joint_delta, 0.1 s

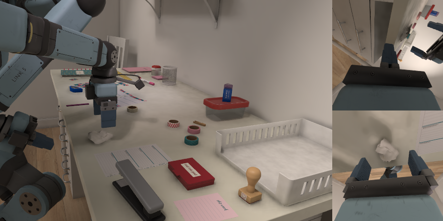R joints 91 -3 -104 85 -88 75 43, 503 141 71, 0 1 -100, 70 -71 -1, 94. L joints 98 -16 -134 112 74 -103 86, 394 35 8, 61 61 -50, 35 36 86, 0. Torso joints 166. Camera 905 -485 341, -31 90 -32, 94 34 6

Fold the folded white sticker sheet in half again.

R501501501502502502501500 L500500500500500500500501
